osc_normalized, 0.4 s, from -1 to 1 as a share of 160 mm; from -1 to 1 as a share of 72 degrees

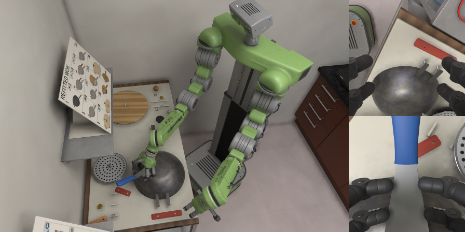R 685 4 138, 49 5 -87, 9 -100 0, 23, tips 18 -20 129, 18 19 131, -18 26 129, -18 -27 130. L 581 320 231, -1 -25 -97, 100 -3 0, 78, tips 18 47 147, 18 -47 147, -18 -47 147, -18 46 147. Base. Camera 912 538 1327, -40 -48 -78, -79 61 2

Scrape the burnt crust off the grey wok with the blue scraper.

[-0.002, -0.003, 0.021, 0.000, -0.002, 0.000, 0.67, 0.000, 0.000, 0.000, 0.000, 0.000, 0.000, 0.000, 0.000, 0.000, 0.000, 0.000, 0.000, -0.003, 0.000, 0.002, 0.000, 0.000, 0.000, -0.25, 0.000, 0.000, 0.000, 0.000, 0.000, 0.000, 0.000, 0.000, 0.000, 0.000, 0.000, 0.000, 0.000, 0.000, 0.000]
